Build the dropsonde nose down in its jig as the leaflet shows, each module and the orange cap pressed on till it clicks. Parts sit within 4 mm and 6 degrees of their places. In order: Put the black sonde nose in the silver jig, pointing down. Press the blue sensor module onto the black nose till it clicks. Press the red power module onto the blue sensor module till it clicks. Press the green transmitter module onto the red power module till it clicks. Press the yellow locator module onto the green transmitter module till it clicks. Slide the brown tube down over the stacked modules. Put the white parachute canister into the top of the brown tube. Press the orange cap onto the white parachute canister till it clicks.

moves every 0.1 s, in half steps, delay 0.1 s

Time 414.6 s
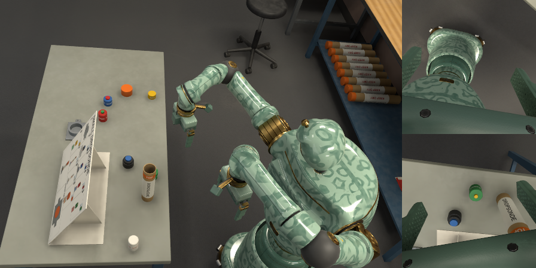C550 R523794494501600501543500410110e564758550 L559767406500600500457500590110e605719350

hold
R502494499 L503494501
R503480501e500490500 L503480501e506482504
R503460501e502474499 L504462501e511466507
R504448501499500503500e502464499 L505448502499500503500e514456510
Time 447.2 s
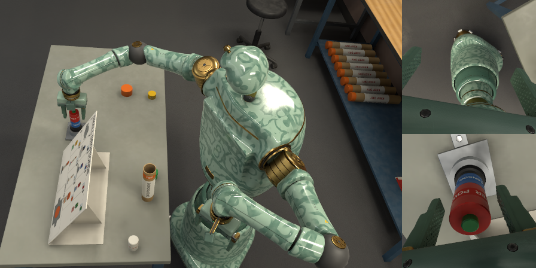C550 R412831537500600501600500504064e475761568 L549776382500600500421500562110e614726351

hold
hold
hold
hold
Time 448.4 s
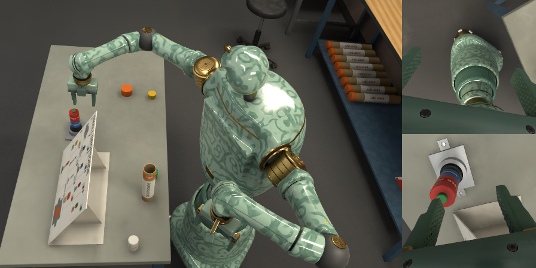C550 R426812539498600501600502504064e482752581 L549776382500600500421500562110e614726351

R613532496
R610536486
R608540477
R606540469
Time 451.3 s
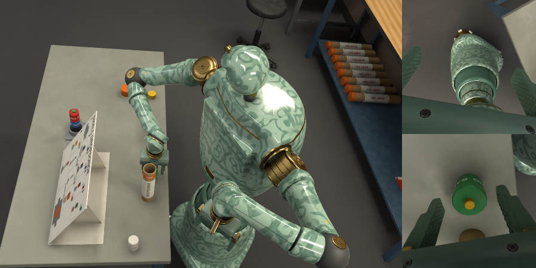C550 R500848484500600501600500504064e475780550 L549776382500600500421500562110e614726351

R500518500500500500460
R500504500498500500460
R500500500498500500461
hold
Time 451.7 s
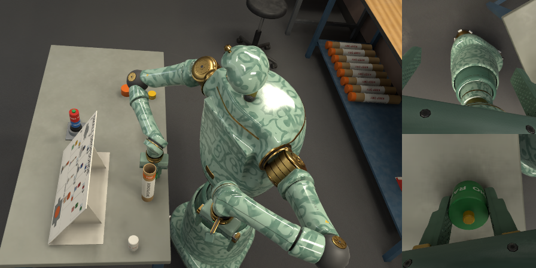C550 R499853484500600500600500504039e476782550 L549776382500600500421500562110e614726351

hold
hold
hold
R498466507
R492434517
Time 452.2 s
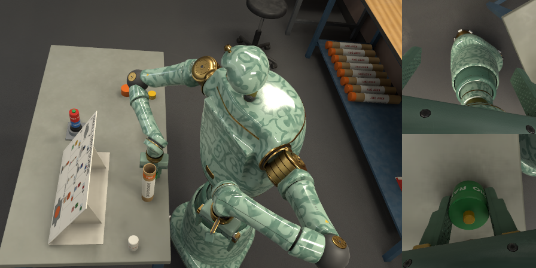C550 R499851485500600500600500504039e476781551 L549776382500600500421500562110e614726351

R477416541
R464418563
R451426576
R445436582
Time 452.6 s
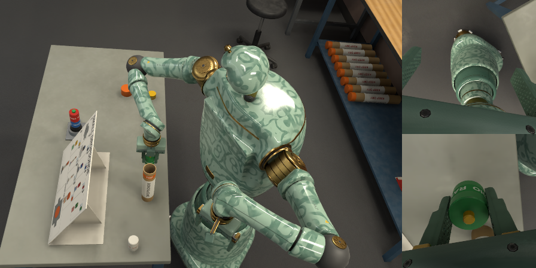C550 R494836493500600499600500504039e474772560 L549776382500600500421500562110e614726351

R437442586
R435446585
R429450584
R424456583
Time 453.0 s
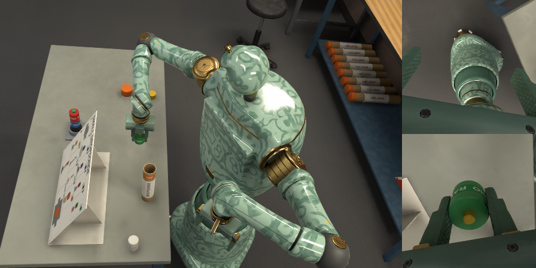C550 R479823513500600499600500504039e485755584 L549776382500600500421500562110e614726351

R419460578
R414462576
R408466569
R402470562
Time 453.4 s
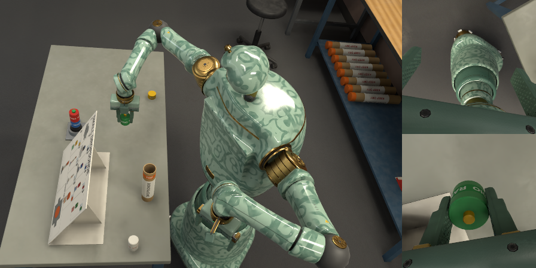C550 R464816527501600500600499504039e492749591 L549776382500600500421500562110e614726351

R395474551
R392478540501500504500
R389484526
R384490513
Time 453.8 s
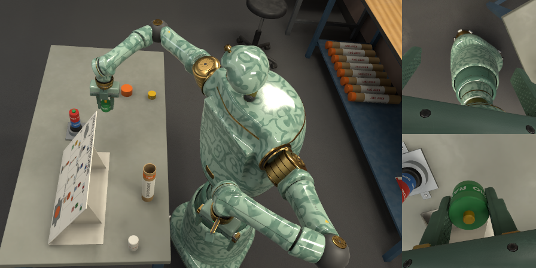C550 R440811538501600499600499504039e490749589 L549776382500600500421500562110e614726351

R383498493
R387502479e435516422
R406506470
R429504471
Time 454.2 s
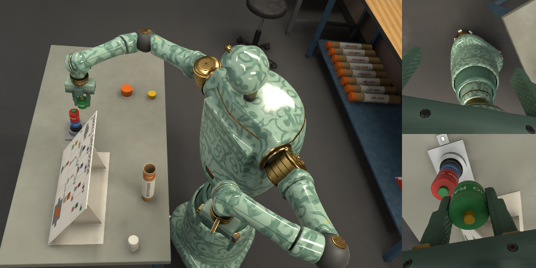C550 R417811535501600499600499504039e477753574 L549776382500600500421500562110e614725351

R462506479
hold
hold
hold
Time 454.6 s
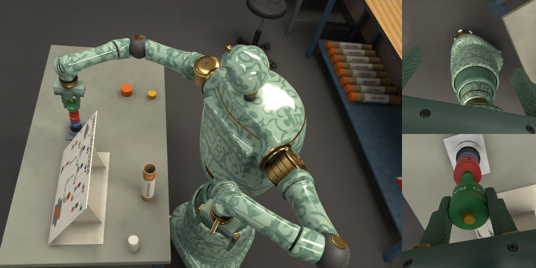C550 R412811533500600500600500504039e474754569 L549776382500600500421500562110e614726351

R501516510
R498530517
R498534515
R500530506
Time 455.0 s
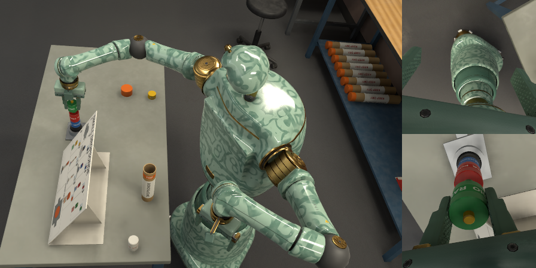C550 R412815535500600500600500504039e475755570 L549776382500600500421500562110e614726351

R502528501
R502528500
R500534502
R500542500
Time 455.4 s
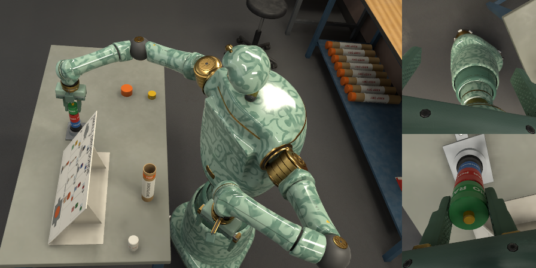C550 R412819535499600500600501504039e475757569 L550776382500600500421500562110e614725351

R500540500
hold
R498518499
R500506498500498498525
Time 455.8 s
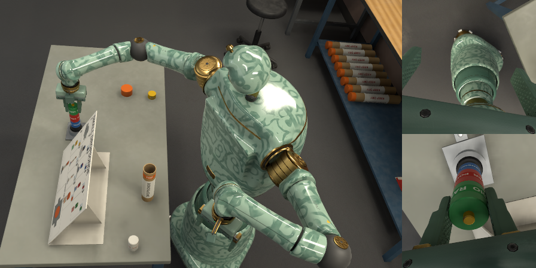C550 R412820536500600500600500503039e475757569 L550776382500600500421500562110e614726351

R500502498
R500498500
hold
hold
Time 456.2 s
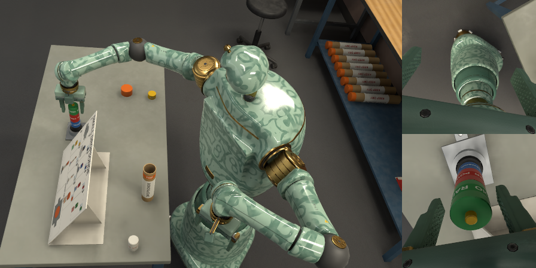C550 R412820535500600500600500504064e475757569 L549776382500600500421500562110e614726351

hold
hold
hold
hold
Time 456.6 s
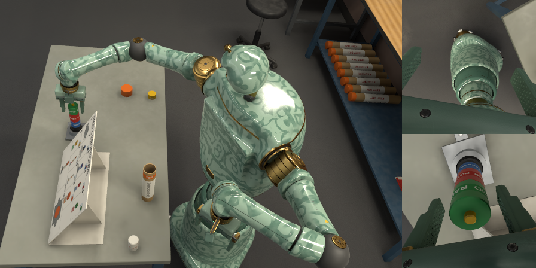C550 R412820535500600500600500504064e475757569 L549776382500600500421500562110e614726351

hold
R500468500
R502434501
R516414514
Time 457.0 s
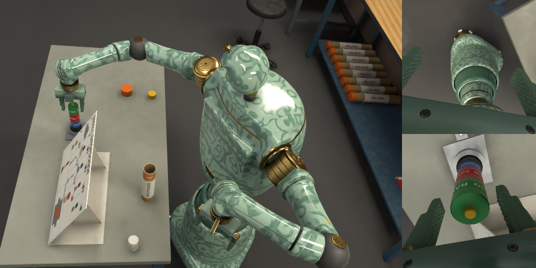C550 R412816535500600500600500504064e475756569 L549776382500600500421500562110e614726351

R534418528
R554444550
R573472566
R581496576
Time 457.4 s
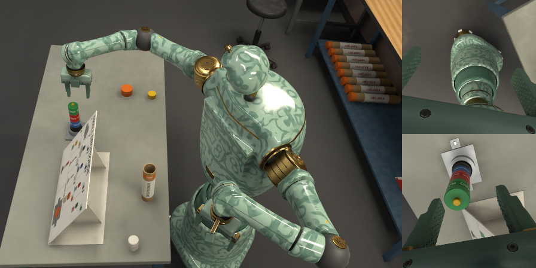C550 R422802544499600500600500504064e483749582 L549776382500600500421500562110e614726351

R583510576
R583520574
R583526574
R581532574500500500500e584476553
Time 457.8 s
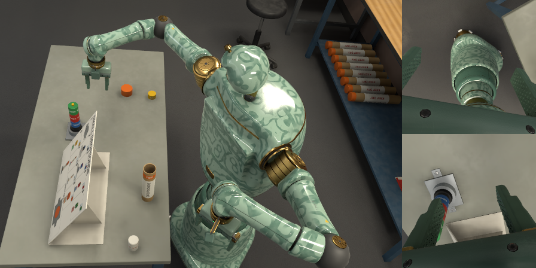C550 R439805560500600500600500504064e500744597 L549776382500600500421500562110e614726351

R579538575e586476544
R575542570e581476535
R578544571e577476528
R575544568e571482521
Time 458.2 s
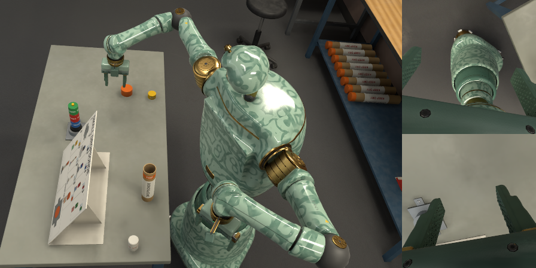C550 R453812573499600500600501504064e513740603 L549776382500600500421500562110e614726351

R573548568e566486516
R571552567502500500500e563490513
R571554567e560494509
R571556567e555498507
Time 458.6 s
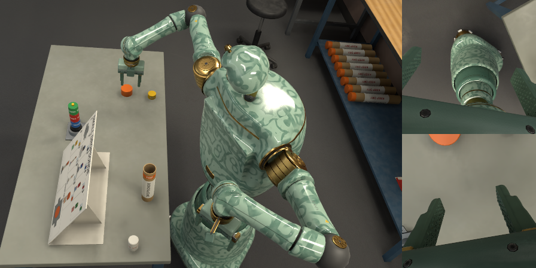C550 R470824588500600500600500504064e531736608 L549776382500600500421500562110e614726351

R568556565e551502506
R568558563e549508504
R565558560e540512502
R556552550e533512502
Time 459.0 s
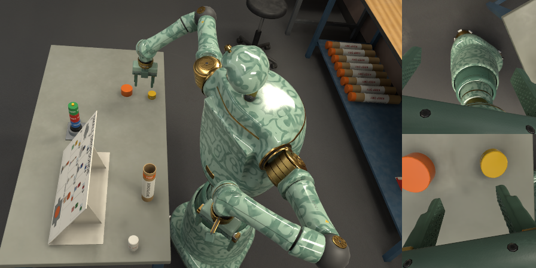C550 R483835600500600500600500504064e539737609 L549776382500600500421500562110e614726351

R540538537e521510501
R522522523e508506500
Re502502500
hold
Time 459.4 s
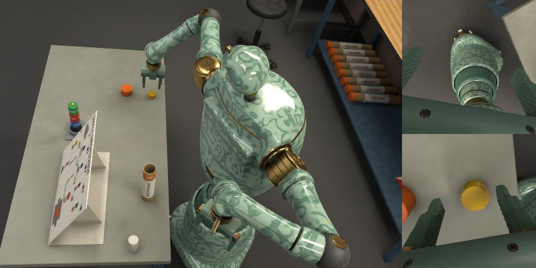C550 R490842606500600500600500504064e544739609 L549776382500600500421500562110e614726351

hold
R506520484
R509540469
R506550474e478524502
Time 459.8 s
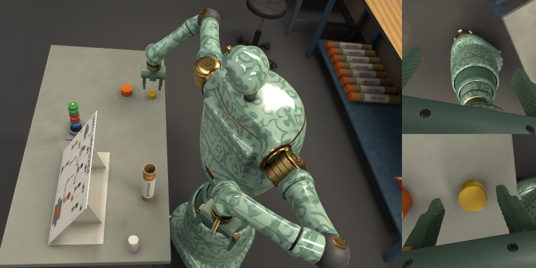C550 R491846603500600500600500504064e542741609 L549776382500600500421500562110e614726351

R501546489500500500460e480526501
R500530500500500500460
R500512500500500500460
R502506500500500500490
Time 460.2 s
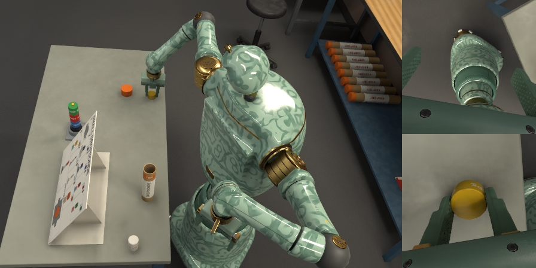C550 R491852602500600500600500504038e539744609 L549776382500600500421500562110e614726351

R502506500500500500490
R502506500500500500490
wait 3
R495476495
R486444485
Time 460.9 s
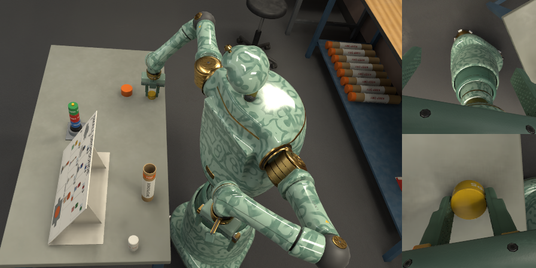C550 R491852602500600500600500504038e539744609 L549776382500600500421500562110e614726351

R467422467e506472499
R451420453e485478498
R436424442e468484498
R430430437e453490495
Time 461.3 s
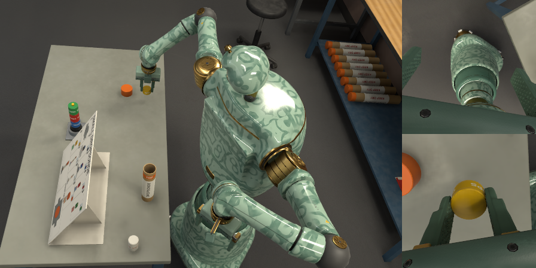C550 R481835593500600501600500504038e537738609 L549776382500600500421500562110e614726351

R428434436e449496494
R427436434e442502492
R427438432e440506491
R427442432
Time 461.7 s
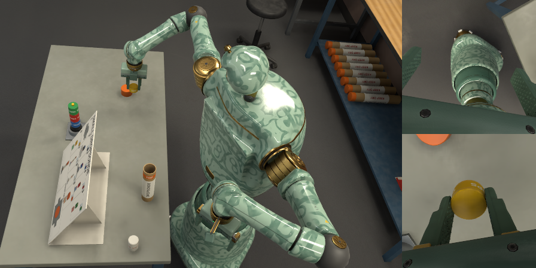C550 R468823582500600501600500504038e529738608 L549776382500600500421500562110e614726351

R425444432
R423448433
R423452431
R422454429498500500500
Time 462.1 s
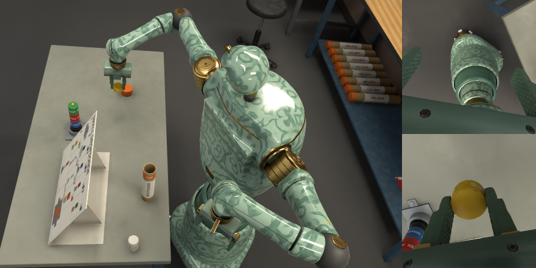C550 R450811566500600501600500504038e510741602 L549776382500600500421500562110e614726351

R422456427
R422460429
R420466428
R417470426e413518427
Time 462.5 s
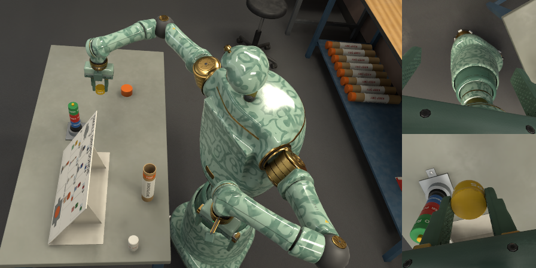C550 R433803551500600500600500504038e492747591 L549776382500600500421500562110e614726351

R417480426
R418486428
R430496437
R446502452
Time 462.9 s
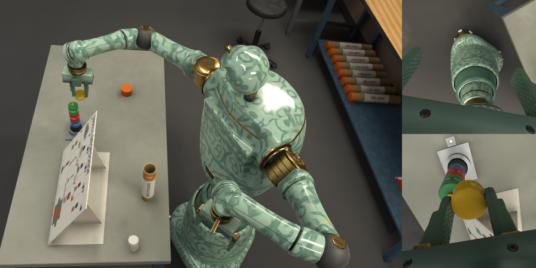C550 R416800536501600500600499504038e477749574 L549776382500600500421500562110e614726351

R468504473
hold
hold
hold
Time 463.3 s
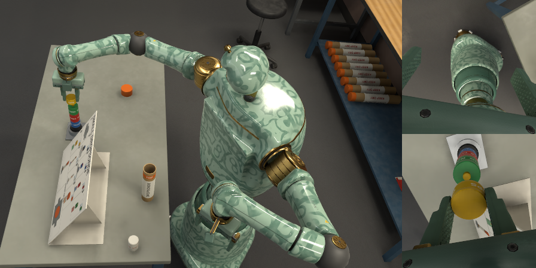C550 R412800533500600500600500504038e474750570 L549776382500600500421500562110e614726351

hold
hold
R499516513
R499530521
R499536519
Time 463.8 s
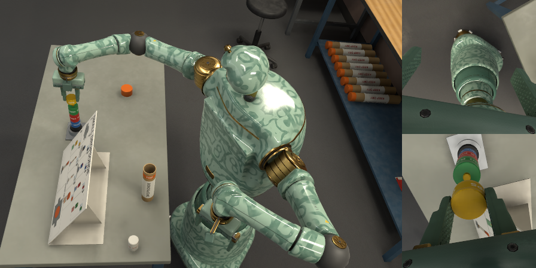C550 R412803534500600500600500504038e475751570 L549776382500600500421500562110e614726351

R501530510
R501528504
R500526500
R500532500
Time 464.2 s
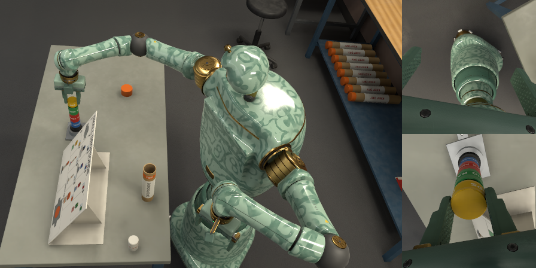C550 R412808536499600500600501504038e475753571 L549776382500600500421500562110e614726351

R500542502
R500540502
R500530502
R500518502
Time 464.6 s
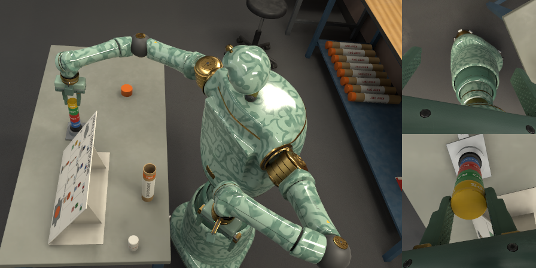C550 R412809536499600500600501504038e475753571 L550776381500600500421500562110e614726351

R500504502501500496526
R500500502
hold
hold
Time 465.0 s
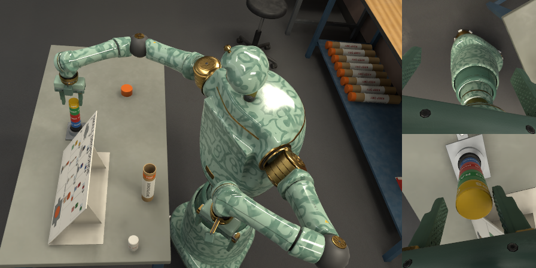C550 R412810536500600500600500504064e475753570 L549776382500600500421500562110e614726351

R502496500
hold
R500498500
hold
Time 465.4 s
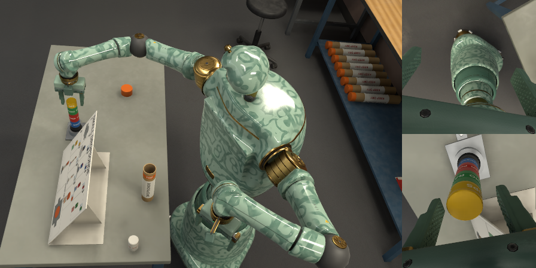C550 R412810536500600500600499504064e475753570 L549776382500600500421500562110e614726351

hold
hold
hold
hold
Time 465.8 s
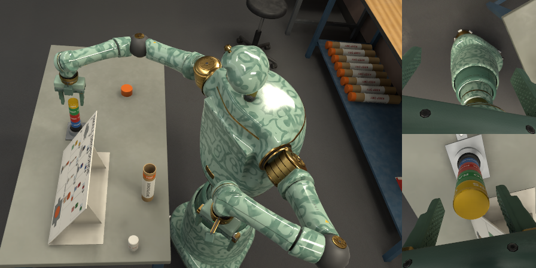C550 R412809536500600500600500504064e475753570 L549776382500600500421500562110e614726351

hold
hold
hold
hold
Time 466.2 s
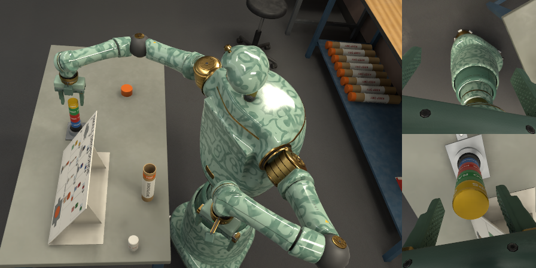C550 R412809536500600500600500504064e475753570 L549776382500600500421500562110e614726351

hold
hold
hold
hold
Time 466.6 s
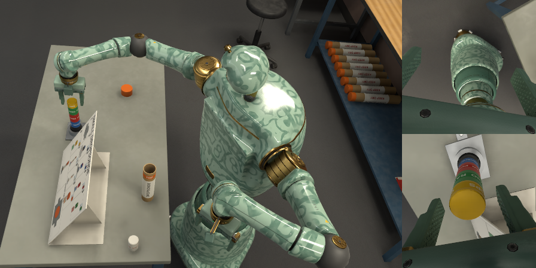C550 R412809536500600500600500504064e475753570 L549776382500600500421500562110e614726351

hold
hold
hold
R502468501500500502508
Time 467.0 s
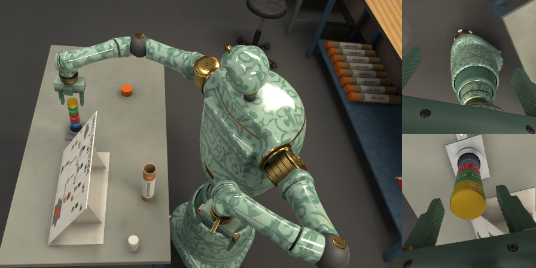C550 R412809536500600500600500504064e475753570 L549776382500600500421500562110e614726351

R511440501
R542436502
R576454499
R598472496500500498500
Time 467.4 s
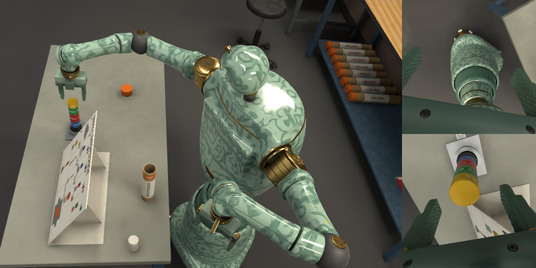C550 R417799536499600501600501504072e479749577 L549776382500600500421500562110e614726351

R606484487
R608494479
R610498470
R608502462
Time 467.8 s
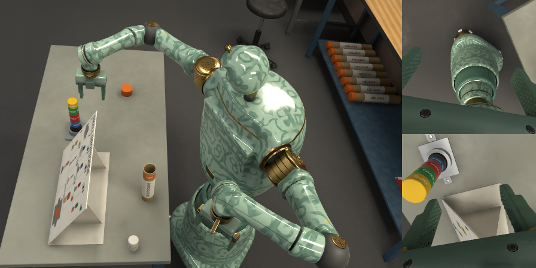C550 R439796533499600500600501504072e487747587 L549776382500600500421500562110e614726351

R604502455
R600504448
R596504440
R592506431
